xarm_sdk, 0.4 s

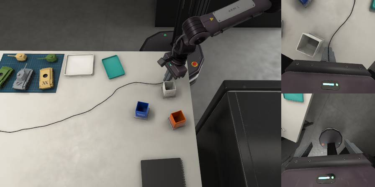R 375 29 261, 0 0 -100, 0 -100 0, 110. L 461 431 22, 26 -3 -96, -13 -99 -1, 2. Camera 859 803 845, -28 -40 -87, -82 57 0
right.set_servo_cartesian([375.0, 29.1, 261.2, 179.9, 0.1, 0.0])
right.set_gripper_position(850)
left.set_servo_cartesian([461.3, 431.4, 22.0, -179.6, -15.2, -7.4])
left.set_gripper_position(13)

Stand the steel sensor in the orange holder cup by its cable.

right.set_servo_cartesian([374.8, 28.7, 261.5, 179.9, 0.1, 0.0])
left.set_servo_cartesian([462.6, 432.1, 90.4, -177.9, -11.0, -20.7])
left.set_gripper_position(0)
